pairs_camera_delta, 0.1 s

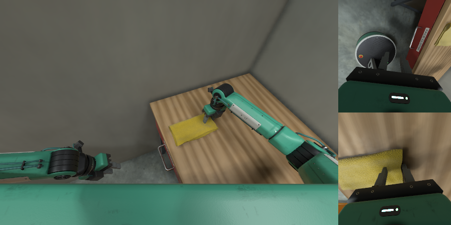R 221 40 826, -9 61 79, 92 -26 30, 44. L -228 233 613, 40 40 83, 83 -54 -14, 32. Base. Head 0 54. Camera 1511, 0 -58 -81

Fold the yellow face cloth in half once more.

R: position x=-2 y=+4 z=+2 rotation rx=-0.1 ry=-0.4 rz=+0.3 grip=-5 | L: position x=+0 y=+0 z=+0 | base forward=+0 left=+0 turn_left=+0.0
